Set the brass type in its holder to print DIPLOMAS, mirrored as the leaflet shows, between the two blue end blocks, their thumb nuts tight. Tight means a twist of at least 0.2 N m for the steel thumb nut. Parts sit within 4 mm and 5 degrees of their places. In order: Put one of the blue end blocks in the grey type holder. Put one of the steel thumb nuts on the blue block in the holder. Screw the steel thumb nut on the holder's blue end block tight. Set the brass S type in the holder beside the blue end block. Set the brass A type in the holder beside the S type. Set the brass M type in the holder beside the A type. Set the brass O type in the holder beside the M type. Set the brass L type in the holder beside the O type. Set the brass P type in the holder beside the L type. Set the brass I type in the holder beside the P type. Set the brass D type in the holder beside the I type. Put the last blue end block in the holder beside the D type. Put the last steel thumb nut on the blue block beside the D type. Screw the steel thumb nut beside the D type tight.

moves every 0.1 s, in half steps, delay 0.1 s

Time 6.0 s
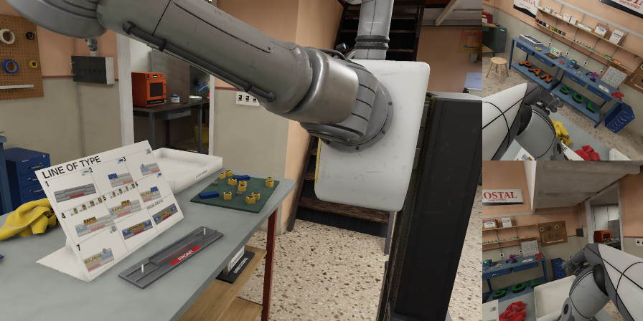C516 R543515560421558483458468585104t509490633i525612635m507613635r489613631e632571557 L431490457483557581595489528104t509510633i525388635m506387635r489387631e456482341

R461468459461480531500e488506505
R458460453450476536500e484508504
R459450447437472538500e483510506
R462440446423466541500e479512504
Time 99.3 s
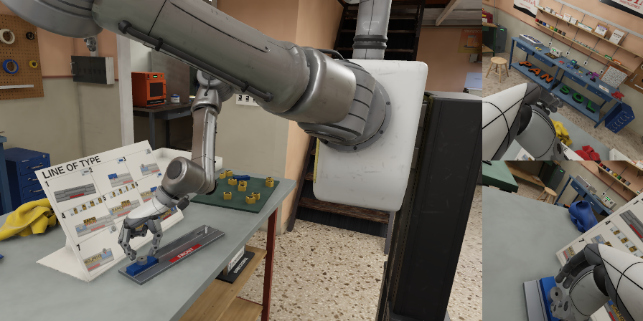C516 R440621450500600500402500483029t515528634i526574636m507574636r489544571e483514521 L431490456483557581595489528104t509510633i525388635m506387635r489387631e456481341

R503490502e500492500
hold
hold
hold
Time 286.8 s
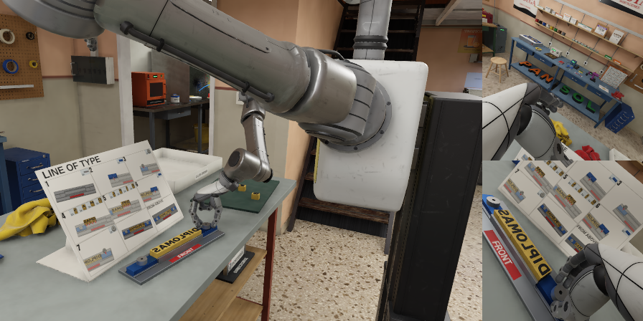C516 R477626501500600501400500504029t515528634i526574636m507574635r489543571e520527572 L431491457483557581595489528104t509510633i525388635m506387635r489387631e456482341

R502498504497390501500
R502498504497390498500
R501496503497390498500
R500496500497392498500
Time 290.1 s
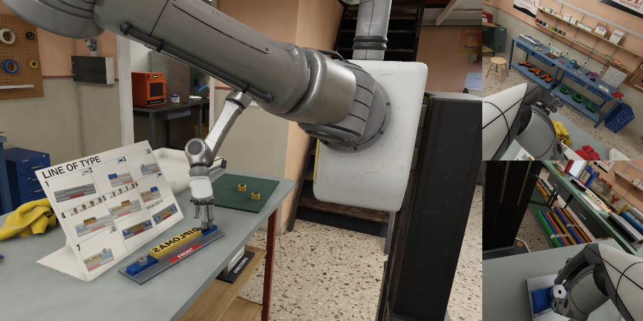C516 R476626501501600501498501400020t516532634i526568636m507568635r489545563e519517572 L431491457483557581595489528104t509510633i525388635m506387635r489387631e456482341

R504498500499608502500t500503499r500500503
R503498499499608502500t500503499
R504498498499608502500t500505499i499497499m499498499
R504498498501610503500t500508499i499496499m499497499r500500499
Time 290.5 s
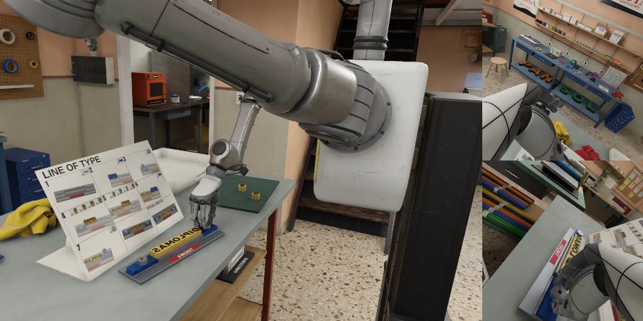C516 R477626501501600500428501431020t515532634i526568635m507569635r489545566e525517575 L431490457483557581595489528104t509510633i525388635m506387635r489387631e456482341

R504500498502610501500t500509498i499495499m499496499r500501497
R504500498502608501500t500509498m500497499e472566477
R504500498503608502500t500507498i499496499m500499499r500501497e458572464
R502500497503608502500t499504499i499497499r500500499e449574452
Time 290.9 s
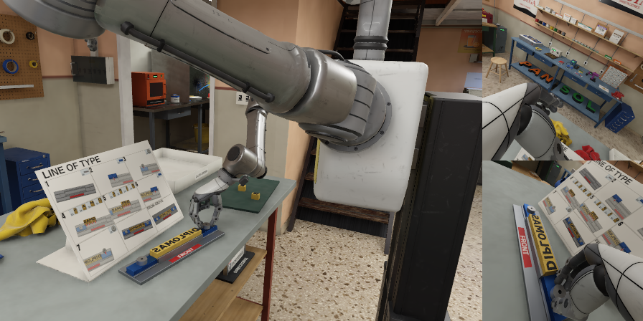C516 R477626502501600499400501503019t516533634i526568636m506567635r489546563e520529572 L431490457483557581595489528104t509510633i525388635m506387635r489387631e456482341

R502500497503610502500t499503499m501500500r500500501
R502500497503608499500t499503499r500499502e453576441
R504500498503592499500t499505499r500499502
R502498497504572500500t500507498m500499500e471546458
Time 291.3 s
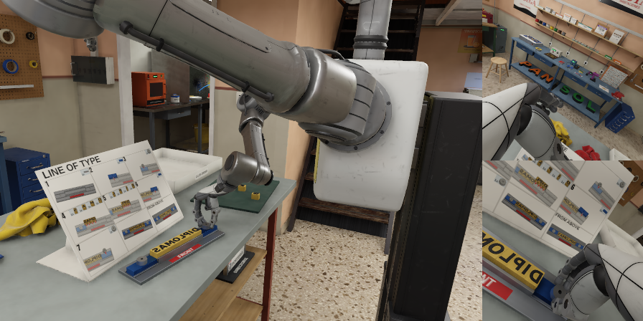C516 R477626501500600498431501573020t515532634i526568635m507568635r489545564e513544562 L431491457483557581595489528104t509510633i525388635m506387635r489387631e456482341

R502498497504544500500t500507498i499496499
Rt500507498r500500499
Rt499507499m499498499r500501499
R501498498500500500500t499507499i499495499r500501498
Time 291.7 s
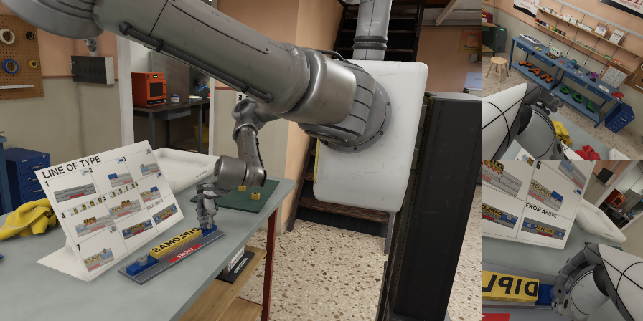C516 R477626501500600500453500588020t516533634i526569635m507568635r489545564e510547558 L431491457483557581595489528104t509510633i525388635m506387635r489387631e456482341

Rt499506499
Rt500503499i500498499m500499500r500499500
Rt500500499i500500499m501500500r500499501
Rt500499500i500501500m501501500
Rt500499500m500501500
Rt500499500i500501500m500502500
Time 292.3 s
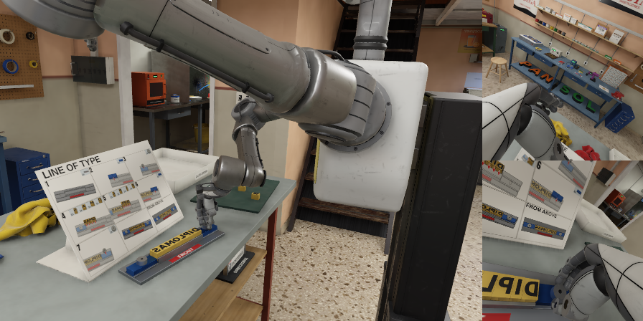C516 R477626501500600500453500588023t515531634i526570636m507570635r489545563e510547558 L431491457483557581595489528104t509510633i525388635m506387635r489387631e456482341

Rt500498500i500502500m500502500
Rt500497500i500503500m500504500
Rm500502500
Rm500502500r500499503
Rr500499505
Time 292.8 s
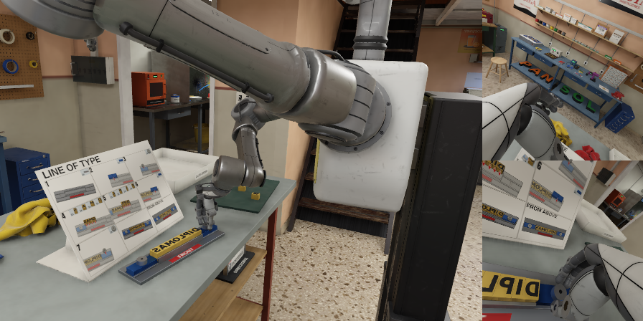C516 R477626501500600500453500588028t515528634i526573636m507573635r489544564e510547558 L431491457483557581595489528104t509510633i525388635m506387635r489387631e456482341

R503498502500484500500r500499506
R502498501500462500500t500499500
R502500501500434500500r500500503e516456532
R503500502499410502500e527436545
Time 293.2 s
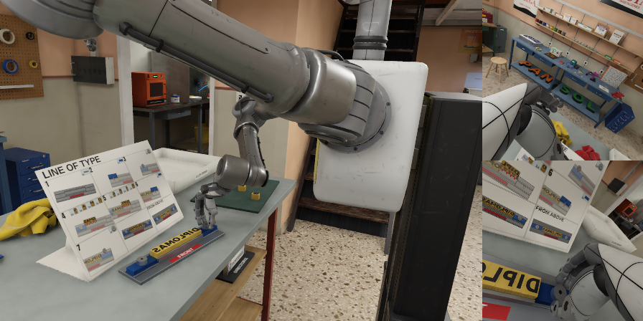C516 R476626501500600501431500573029t515528634i526573636m507574635r489543570e512543562 L431491457483557581595489528104t509510633i525388635m506387635r489387631e456482341

R503498502497396501500
R504498500498392499500e548428553
R503498502498390499500e548422548
R503498502497390501500e558438547
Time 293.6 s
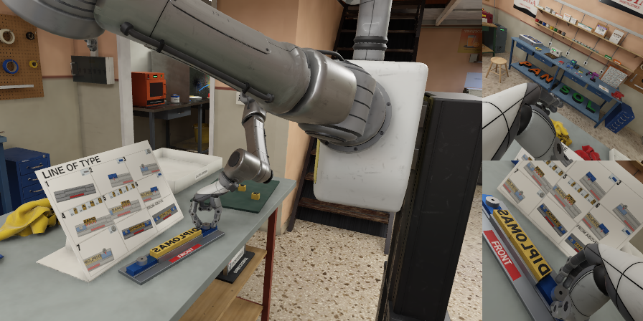C516 R476626501500600501400500505030t515528634i526573636m507574635r489544571e520528572 L431490457483557581595489528104t509510633i525388635m506387635r489387631e456482341

R503498502497390501500
R503498502497390498500
R503498502497390498500
R500496500497392498500
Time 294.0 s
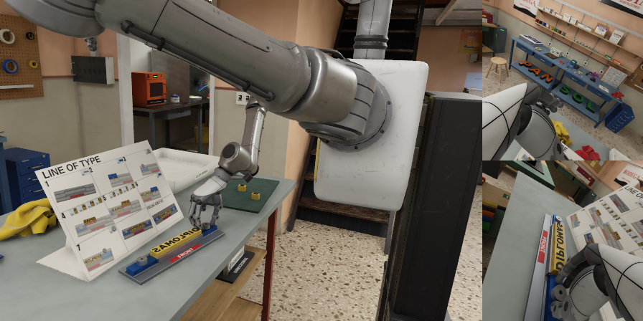C516 R477626501499600501427500432030t515528634i526573636m507574635r489544571e526518576 L431490457483557581595489528104t509510633i525388635m506387635r489387631e456482341

R500498500498392499500
R500500500499390497500e454502471
R502500501499390497500
R502500501500392496500
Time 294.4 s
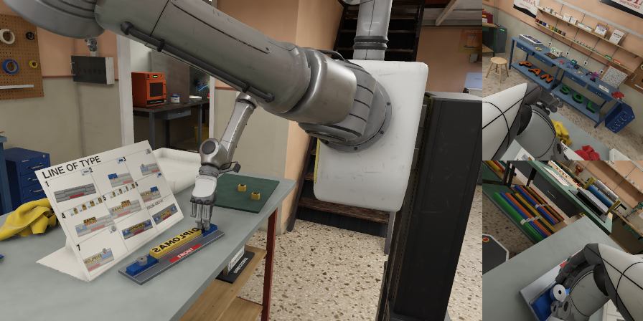C516 R477626502499600500497500400029t515528634i526573636m507573635r489544571e518517571 L431491457483557581595489528104t509510633i525388635m506387635r489387631e456482341

R499496497499392497500
R500496496501390498500
R500498496502390497500e415498414 Le496504500
R499498497504392498500
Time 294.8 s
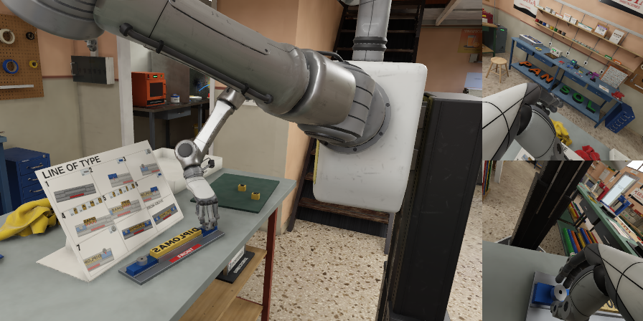C516 R477626501499600499570500428030t515528634i526573636m507574635r489544571e503517558 L431490457483557581595489528104t509510633i525388635m506387635r489387631e456482341

R499498497503408499500
R501498498503428499500
R503498499503456499500
R503498499501482498500
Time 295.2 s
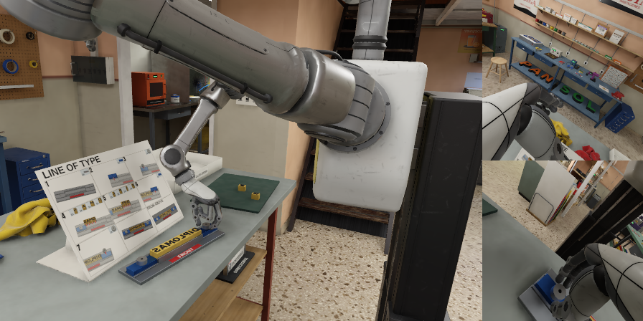C516 R476626501499600500596501473030t515528634i526573636m507574635r489544571e494516546 L431491456483557581595489528104t509510633i525388635m506387635r489387631e456482341

R503500499501496498500
hold
hold
hold
Rt500502500i500497500m500498500
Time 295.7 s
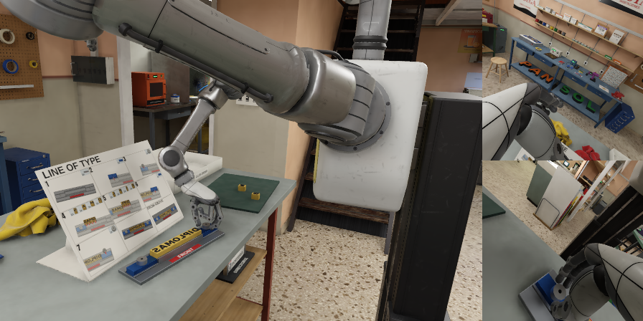C516 R476626501500600500597500475030t515528634i526573636m507574635r489544571e494516545 L431491457483557581595489528104t509510633i525388635m506387635r489387631e456482341

Rt501504500i500495500m500495500
Rt501504500
Rt500501500i500498500m500499500
Rt500507498i499495498m500497498r500500499
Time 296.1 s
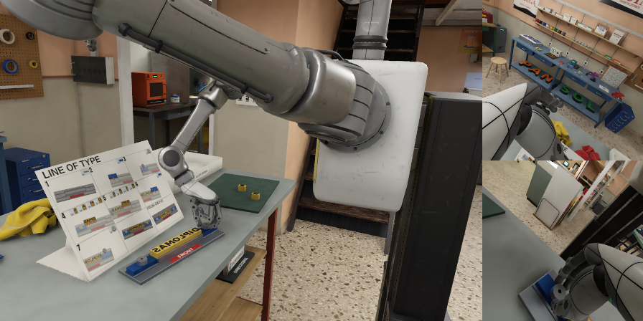C516 R476626501500600500597500475021t515532634i526569636m507569635r489544571e494516545 L431491457483557581595489528104t509510633i525388635m506387635r489387631e456482341

Rt501515496i499492497m499494497r500500497
R502498501500506500500t501515496
R503498502500526500500t501515495i499491497r500500497
R503498502500552500500t500513496r500500497
R506498501499580502500t500511497i498491498m500496499r500500497e542506559
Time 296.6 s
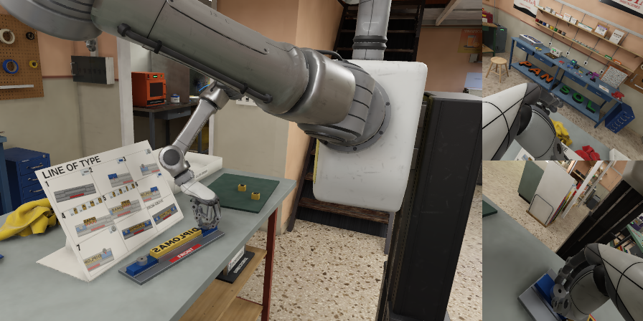C516 R476626501501600500590500457018t516534633i526569635m506567634r489544567e497517549 L431491456483557581595489528104t509510633i525388635m506387635r489387631e456482341

R506496501499598502500t500513496m500495499r500500497
R505496503499608502500t501516496i498490498r500501497
R505498503499610502500t501515495i499491497r500501497
R506498501499610502500t500513496i499493498m500497499r500501497
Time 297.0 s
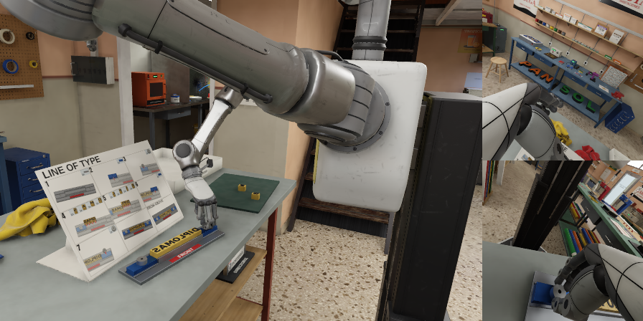C516 R476626501500600501537501407018t516533634i526568636m506566634r489544563e510517564 L431491457483557581595489528104t509510633i525388635m506387635r489387631e456482341

R506498501497610501500t500509497i499494498m500498499
R507498500497608501500t500508498i499495499m501500500r500501498
R505498499499608502500t499507499r499502499
R505498499499610502500t499507498
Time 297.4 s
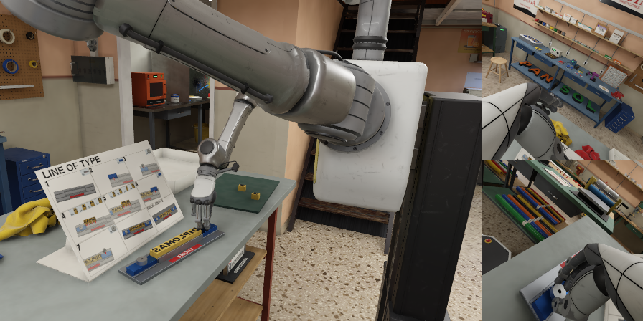C516 R476626502501600501460501408019t516533634i526568636m507567634r489546560e522516574 L431491457483557581595489528104t509510633i525388635m506387635r489387631e456482341

R506498497499610502500t499507498
R506498497501610503500t499505499i499496499
R505498496501610503500t499505499i499497499m499500500r500500501
R505498496502608501500t499505499r500499501e481562485
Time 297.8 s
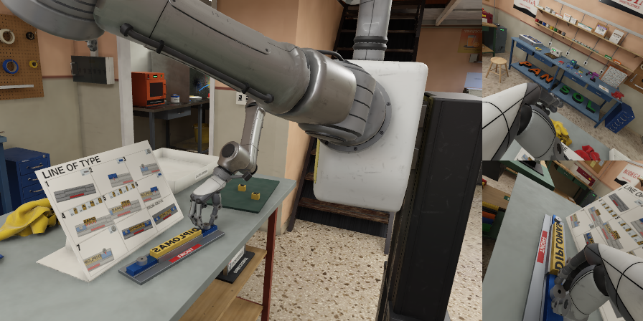C516 R477626502501600499406500465020t515532634i526568636m507568635r488547560e526522576 L431491457483557581595489528104t509510633i525388635m506387635r489387631e456482341

R505498496502608501500t499504499r501499502e461566468
R503498495502608501500t499504499e450568458
R503498495502610501500t499504499m501499500
R502498497504610500500t499505499e449578441
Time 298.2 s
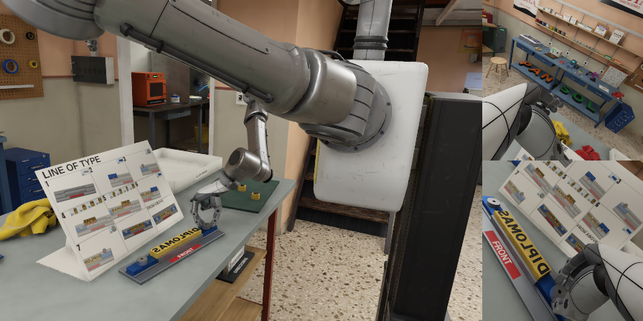C516 R477626502501600498409501542020t515532634i526568636m506568635r489546562e518536569 L431490457483557581595489528104t509510633i525388635m506387635r489387631e456482341

R502498497504602500500t499506498
R503498495504582500500t499507498i499495499m500498499e466556451
R502498497504558500500t499507498
R502498497503530499500t499507498
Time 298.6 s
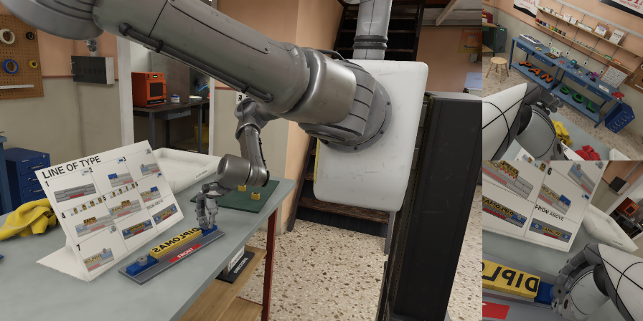C516 R477626501500600500449500586019t516532634i525568636m507568635r489546562e512548560 L431491457483557581595489528104t509510633i525388635m506387635r489387631e456482341

Rt499507498
Rt499507498r500500499
Rt499507498m500497499
Rt499504499i500496499m500498499
Rt500501500i500499500m500499500r500500501
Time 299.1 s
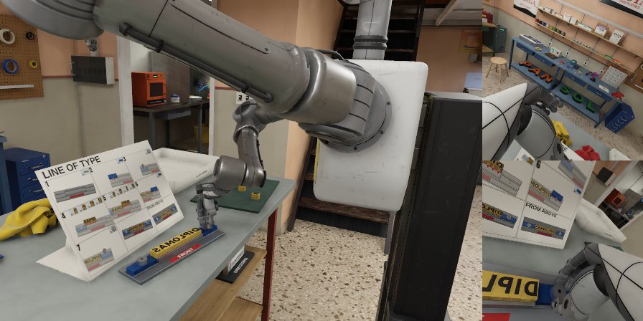C516 R477626501500600500453500588021t515532634i526569636m507569635r489546562e512549559 L431491457483557581595489528104t509510633i525388635m506387635r489387631e456482341

Rt500499500i500501500m500501500r500500501
hold
Rt500499500i500501500m500501500
Rt500499500i500501500m500501500
Rt499497500i500503500m500503500
Rm500504500
Rt500499500m500503500
Rt500499500i500502499r500499504
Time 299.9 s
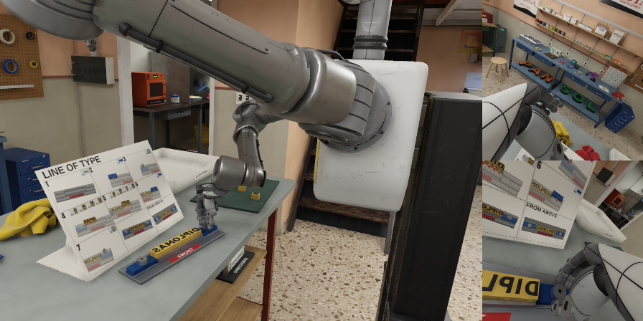C516 R477626501501600500453500588028t515529634i526573636m507573635r489546562e511549559 L431491457483557581595489528104t509510633i525388635m506387635r489387631e456482341

R502498501500494500500i500501499r500499506
R502498501499474502500r500499506
R502498501499448502500r500499505e509462524
R503500502500420500500
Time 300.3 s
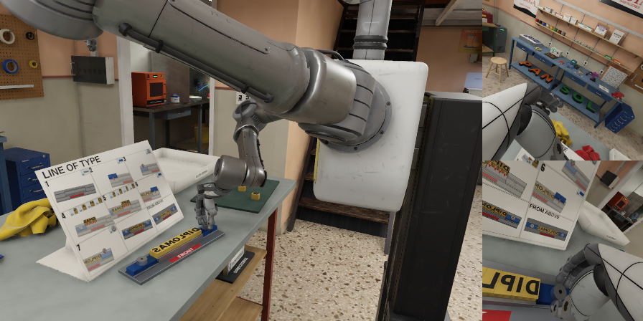C516 R477626501500600500442500581029t515528634i526574635m507574635r490544569e513546561 L431491457483557581595489528104t509510633i525388635m506387635r489387631e456482341

R503498502500402500500e533430551
R503498502499392502500e544422555
R503498502497390501500
R503498502498390499500e549428544
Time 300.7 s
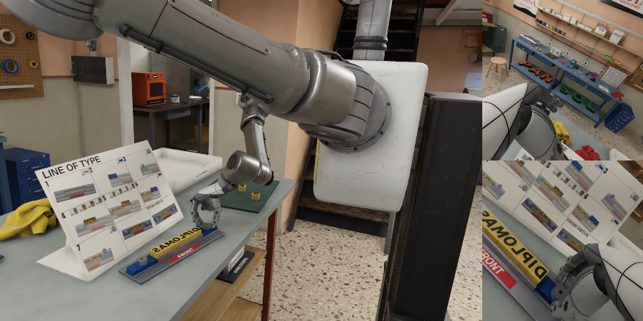C516 R477626501500600501403500524029t515528634i526574635m507574635r490544571e520531571 L431490457483557581595489528104t509510633i525388635m506387635r489387631e456482341

R503498502498390499500
R503498502497392498500e529438521 Le498502503
R503498502497392498500
R501496503497390498500
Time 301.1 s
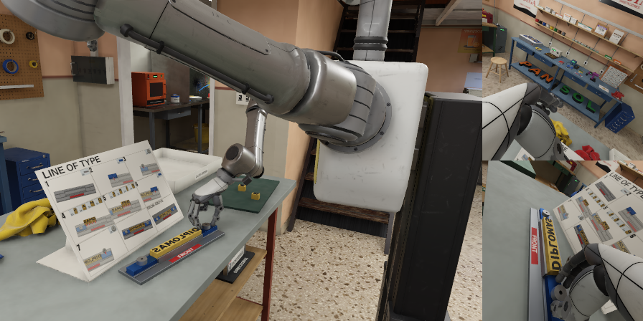C516 R477626501500600501415500448029t515528634i526574635m507574635r490544571e525519576 L431490457483557581595489528104t509510633i525388635m506387635r489387631e456482341

R501496503497390498500
R502498501498390499500
R500500500499392497500
R500500500499392497500m500502501e435512456
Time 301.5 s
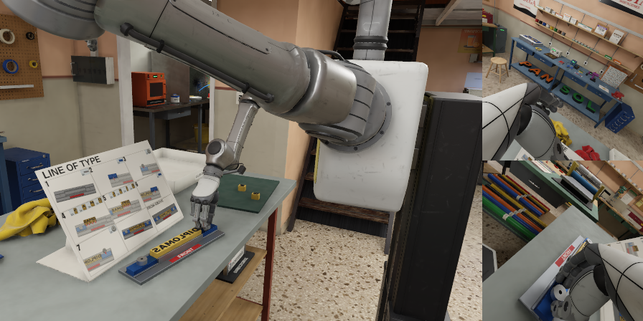C516 R477626502499600500478500402029t515528634i526574635m507573635r490544571e519516572 L431491457483557581595489528104t509510633i525388635m506387635r489387631e456482341

R498498499501392498500
R501498498501392498500
R499498497502390497500m500500499
R501498498502390497500
